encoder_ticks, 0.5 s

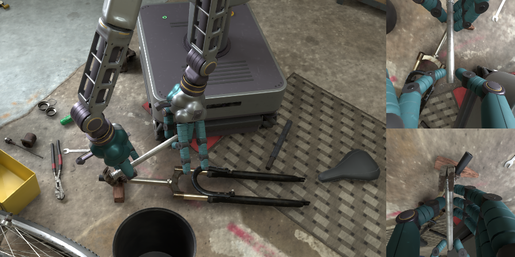R joints 28 114 -47 42 63 44 99, 483 -390 147, -12 30 -95, -95 -31 2, 16, tips 0 -27 231, 37 17 234, 0 17 234, -37 17 234. L joints -32 118 -15 73 155 13 -100, 432 -218 206, 8 -25 -97, -96 -29 0, 24, tips 0 27 232, 37 -164 207, 0 -25 235, -37 -165 206. Torso joints 16. Camera 1372 -420 1402, -62 18 -76, 20 98 7
2365,3350,1517,2522,2767,2545,3169,16,0,-27,231,37,17,234,0,17,234,-37,17,234,1682,3388,1881,2883,3811,2200,907,24,0,27,232,37,-164,207,0,-25,235,-37,-165,206,16

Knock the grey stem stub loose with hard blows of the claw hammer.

2364,3348,1519,2527,2769,2543,3166,1,0,-10,224,37,8,231,0,8,231,-37,7,231,1682,3388,1881,2883,3811,2200,907,1,0,6,224,37,-152,217,0,7,221,-37,-152,217,16
